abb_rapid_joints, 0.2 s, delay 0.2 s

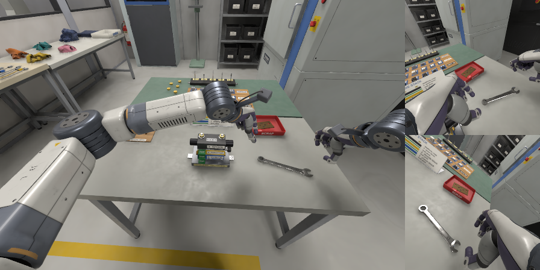R joints 124 95 -121 122 66 -65 42, 462 -433 124, 0 0 -100, 99 -15 0, 32, tips 16 14 108, 16 79 109, 6 44 74, -10 40 66, -21 39 60. L joints 84 9 -79 94 63 -59 75, 506 -199 179, -21 -45 -87, -91 41 0, 17, tips 15 -24 125, 15 -69 126, 6 -44 74, -10 -40 66, -22 -39 59. Torso joints 554. Base. Head -2 43. Camera 133 -4 531, 73 -3 -68, -4 -100 0
T_ROB_R: MoveAbsJ [124.1,94.9,-121.4,122.3,65.5,-64.6,41.6], vmax, fine, tool0;
T_ROB_R: g_MoveTo 32.2;
T_ROB_R: Set_thumb [15.7,14.3,108.2];
T_ROB_R: Set_index [15.5,79.2,109.0];
T_ROB_R: Set_middle [5.8,43.8,74.4];
T_ROB_R: Set_ring [-10.1,40.2,66.0];
T_ROB_R: Set_little [-21.0,38.7,60.0];
T_ROB_L: MoveAbsJ [84.5,8.7,-79.3,94.5,63.0,-59.5,75.1], vmax, fine, tool0;
T_ROB_L: g_MoveTo 17.5;
T_ROB_L: Set_thumb [14.5,-24.1,124.6];
T_ROB_L: Set_index [15.3,-69.5,125.7];
T_ROB_L: Set_middle [6.2,-43.7,74.3];
T_ROB_L: Set_ring [-10.2,-40.5,65.7];
T_ROB_L: Set_little [-21.7,-39.3,59.4];
Set_torso [554.3];
Set_base [0.0,0.0,0.0];
Set_head [-2.5,42.9];

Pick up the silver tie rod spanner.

T_ROB_R: MoveAbsJ [111.9,95.2,-122.7,120.6,56.9,-53.1,45.7], vmax, fine, tool0;
T_ROB_R: g_MoveTo 32.3;
T_ROB_R: Set_thumb [15.4,14.8,108.2];
T_ROB_R: Set_index [15.0,79.2,109.4];
T_ROB_R: Set_middle [5.8,43.8,74.5];
T_ROB_R: Set_ring [-10.2,40.3,65.9];
T_ROB_R: Set_little [-20.7,38.6,60.0];
T_ROB_L: MoveAbsJ [83.9,-3.9,-85.4,79.5,60.2,-52.7,76.1], vmax, fine, tool0;
T_ROB_L: g_MoveTo 17.7;
T_ROB_L: Set_thumb [14.6,-24.0,124.7];
T_ROB_L: Set_index [15.1,-69.8,125.8];
T_ROB_L: Set_middle [6.2,-43.7,74.4];
T_ROB_L: Set_ring [-10.3,-40.5,65.6];
T_ROB_L: Set_little [-21.4,-39.3,59.5];
Set_torso [555.4];
Set_base [0.1,0.1,0.0];
